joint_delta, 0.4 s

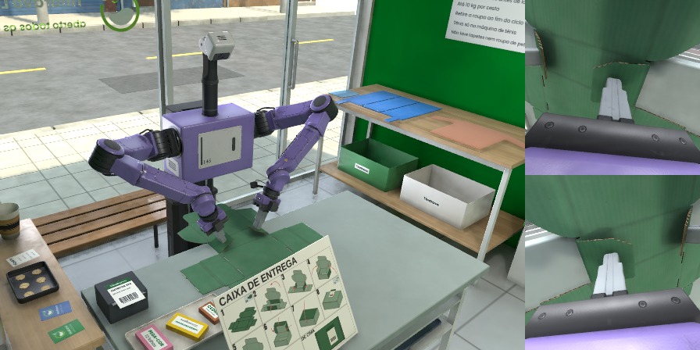R joints 122 58 37 133 -67 -46 69, 360 -136 35, -1 41 -91, -2 91 41, 0. L joints 121 30 43 128 -73 -31 92, 359 28 37, 1 -42 -91, -2 91 -42, 0. Torso joints 763. Base. Camera 1570 -914 1001, -71 56 -44, 60 80 5

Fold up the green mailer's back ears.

R618514511528609372545500 L586532548522659367482501 B500500500
